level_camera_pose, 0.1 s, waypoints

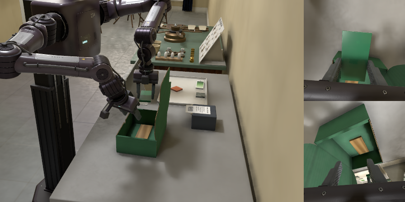R -65 597 1106, 30 81 51, -84 -2 54, 54. L -14 629 1349, 0 100 0, 100 0 -9, 54. Base. Camera 1546, 1 44 90, 100 -2 0
R484649527530581551416498554054 L496657587500600500600500491054 B500500500

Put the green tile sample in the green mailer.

L495660568500600500600500492043
